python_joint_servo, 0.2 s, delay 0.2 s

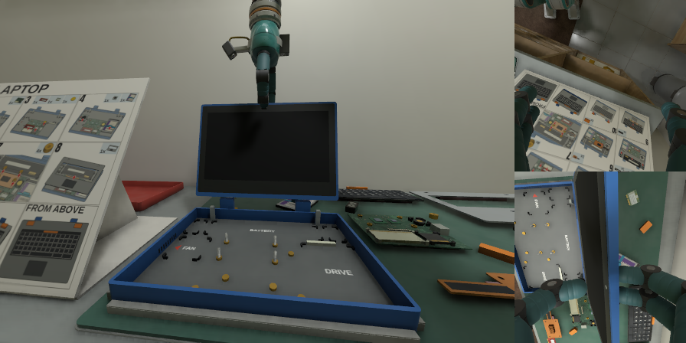R joints 132 58 -85 85 112 -96 77, 538 -132 225, 0 -1 -100, 93 -36 1, 26, tips 0 -21 129, 12 22 131, -12 22 131. L joints 77 99 -17 119 117 -112 -39, 366 343 241, 0 0 -100, 1 100 0, 126, tips 0 75 145, 12 -74 147, -12 -74 147. Torso joints 402. Base. Camera 188 -24 166, 95 -25 -18, -25 -97 0
right.servo_j([2.301, 1.009, -1.475, 1.485, 1.952, -1.670, 1.347])
right.gripper.move(0.026)
right.move_thumb(0.000, -0.021, 0.129)
right.move_index(0.012, 0.022, 0.131)
right.move_middle(-0.012, 0.022, 0.131)
left.servo_j([1.340, 1.730, -0.300, 2.076, 2.040, -1.956, -0.684])
left.gripper.move(0.126)
left.move_thumb(0.000, 0.075, 0.145)
left.move_index(0.012, -0.074, 0.147)
left.move_middle(-0.012, -0.074, 0.147)
torso.move(0.402)
base.move(0.000, 0.000, 0.000)

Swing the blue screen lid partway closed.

right.servo_j([2.352, 1.056, -1.459, 1.761, 2.022, -1.622, 1.581])
right.gripper.move(0.023)
right.move_index(0.012, 0.019, 0.130)
right.move_middle(-0.012, 0.019, 0.130)
